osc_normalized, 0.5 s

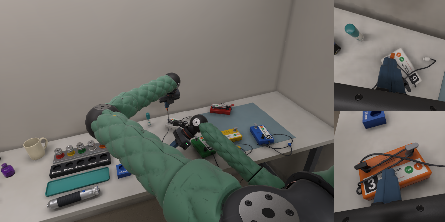R 797 231 43, 1 80 -60, 100 -1 1, 0. L 1037 160 161, 44 7 -89, 6 -100 -4, 0. Camera -66 406 845, 82 -18 -54, -26 -96 -8

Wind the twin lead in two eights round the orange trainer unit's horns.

[-0.001, 0.002, 0.000, 0.000, 0.000, 0.000, 1.00, 0.007, 0.001, -0.143, -0.016, -0.001, 0.001, 1.00]
